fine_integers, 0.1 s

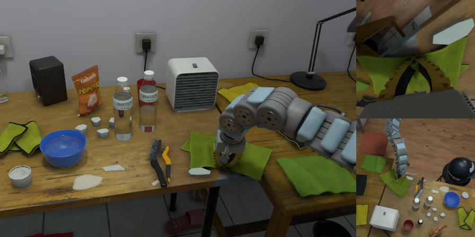R 427 -361 763, 8 -24 -97, 96 29 0, 5. Base. Camera 318 473 1471, 26 -79 -56, -93 -36 7
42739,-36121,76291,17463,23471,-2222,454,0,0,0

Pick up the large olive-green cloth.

42769,-36175,76449,17416,23409,-2294,406,1,1,0
